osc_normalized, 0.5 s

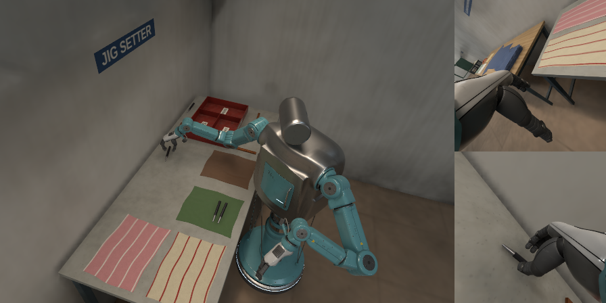R 360 -689 62, 4 -4 -100, 76 -65 6, 35, tips 15 22 125, 21 71 126, 4 72 126. L 425 271 163, 0 0 -100, -100 -1 0, 96, tips 15 12 123, 21 -106 124, 4 -106 125. Base. Camera 974 597 1292, -49 -57 -66, -80 60 6

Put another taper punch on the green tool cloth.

[-0.033, -0.163, -0.015, -0.009, -0.018, 0.006, 0.28, 0.000, 0.000, 0.000, 0.000, 0.000, 0.000, 0.000, 0.000, 0.000, 0.000, 0.000, 0.000, 0.000, 0.000, 0.000, -1.00, 0.000, 0.000, 0.000, 0.000, 0.000, 0.000, 0.000, 0.000, 0.000, 0.000, 0.000, 0.000]
